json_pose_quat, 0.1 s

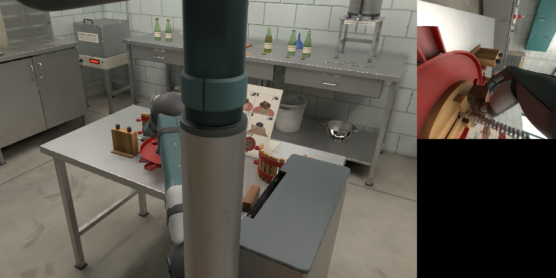R 594 -593 113, -1 -77 -64, 100 -2 1, 24, tips 15 25 124, 20 64 125, 4 65 125. Base. Camera -180 389 716, 45 -78 -44, -87 -50 1
{"arm": {"position": [0.594, -0.593, 0.113], "rotation": [0.301, 0.648, 0.632, -0.299], "gripper": 0.024, "thumb": [0.015, 0.025, 0.124], "index": [0.020, 0.064, 0.125], "middle": [0.004, 0.065, 0.125]}, "base": [0.000, 0.000, 0.000]}

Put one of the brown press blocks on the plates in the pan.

{"arm": {"position": [0.591, -0.593, 0.101], "gripper": 0.009, "thumb": [0.017, 0.051, 0.116], "index": [0.020, 0.046, 0.119], "middle": [0.004, 0.058, 0.122]}}
